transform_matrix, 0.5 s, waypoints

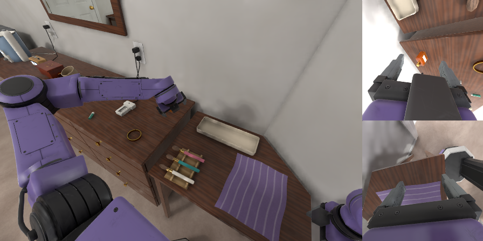R 401 -228 86, 0 0 -100, -100 -3 0, 94. L 521 371 193, 51 23 -83, -81 46 -37, 94. Base. Camera 117 47 630, 58 41 -71, 57 -82 0
right matrix: 0.025 -1.000 -0.003 0.401 -1.000 -0.025 0.001 -0.228 -0.001 0.003 -1.000 0.086; gripper: 0.094
left matrix: -0.297 -0.808 0.509 0.521 -0.855 0.462 0.235 0.371 -0.425 -0.365 -0.828 0.193; gripper: 0.094
base: 0.000 0.000 0.000

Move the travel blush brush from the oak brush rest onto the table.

right matrix: 0.025 -1.000 -0.004 0.401 -1.000 -0.025 0.001 -0.228 -0.001 0.004 -1.000 0.086
left matrix: -0.648 0.103 0.755 0.564 -0.012 0.989 -0.145 0.253 -0.762 -0.103 -0.640 0.167
